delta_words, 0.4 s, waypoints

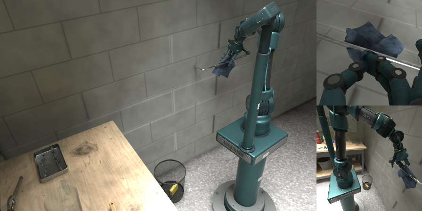R 488 745 1701, -4 87 49, -75 30 -59, 0, tips 0 -9 144, 35 77 145, 12 1 147, -12 1 147, -35 89 140. Camera 1826, -4 56 83, 100 7 0

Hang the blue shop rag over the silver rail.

R right 17 down 73 near 29 tipnear 2 tipright 1 open 1t500521488i500501500m500482489r500482490l500500500
